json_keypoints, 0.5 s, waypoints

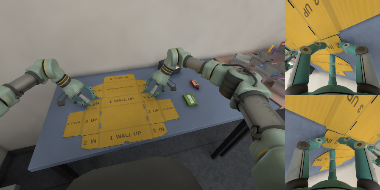R 624 -166 29, 0 46 -89, 0 89 46, 39, tips 0 -29 148, 23 13 146, -23 13 147. L 624 162 30, 0 -46 -89, 0 89 -46, 39, tips 0 30 148, 23 -13 147, -23 -13 147. Base. Camera 107 -16 520, 71 -14 -69, -19 -98 0
{"right": {"points": [623.4, -221.1, 135.7, 623.5, -191.6, 15.7, 623.5, -139.5, 42.9], "thumb": [0.0, -29.3, 147.6], "index": [23.1, 12.9, 146.4], "middle": [-22.8, 13.1, 146.6]}, "left": {"points": [623.9, 216.5, 136.4, 623.8, 187.8, 16.2, 623.8, 135.2, 43.3], "thumb": [0.0, 29.8, 147.8], "index": [22.9, -13.4, 146.9], "middle": [-22.9, -13.4, 146.9]}, "base": [0.0, 0.0, 0.000]}

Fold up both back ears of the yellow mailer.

{"right": {"points": [625.2, -237.7, 130.9, 625.1, -181.7, 21.1, 625.3, -139.0, 57.1], "thumb": [0.0, -23.3, 145.8], "index": [22.5, 13.4, 147.2], "middle": [-23.0, 13.4, 147.2]}, "left": {"points": [625.4, 249.3, 131.8, 625.4, 193.1, 22.2, 625.4, 150.6, 58.1], "thumb": [0.0, 23.4, 146.3], "index": [23.2, -13.6, 147.0], "middle": [-23.2, -13.6, 147.0]}}
